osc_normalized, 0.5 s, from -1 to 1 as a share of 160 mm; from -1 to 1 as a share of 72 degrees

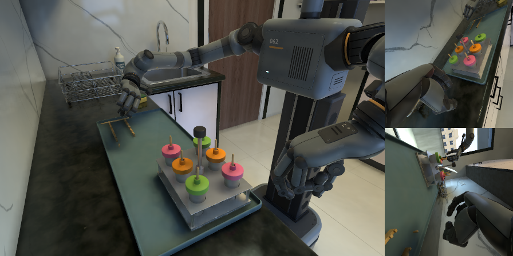R 674 -221 114, 69 26 -68, -1 94 35, 4, tips 17 32 107, 25 60 109, 6 44 75, -13 40 66. L 545 337 159, 0 0 -100, -75 66 0, 30, tips 16 -23 124, 26 -70 124, 6 -70 124, -13 -40 66. Base. Camera 851 462 428, -49 -73 -48, -82 57 -2

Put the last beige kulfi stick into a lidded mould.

[0.145, -0.812, -0.273, -0.186, 0.316, -0.190, 0.92, 0.000, 0.000, 0.000, 0.000, 0.000, 0.000, 0.000, 0.000, 0.000, 0.000, 0.000, 0.000, 0.000, 0.000, 0.000, 0.000, 0.000, 0.000, 0.36, 0.000, 0.000, 0.000, 0.000, 0.000, 0.000, 0.000, 0.000, 0.000, 0.000, 0.000, 0.000, 0.000, 0.000, 0.000]
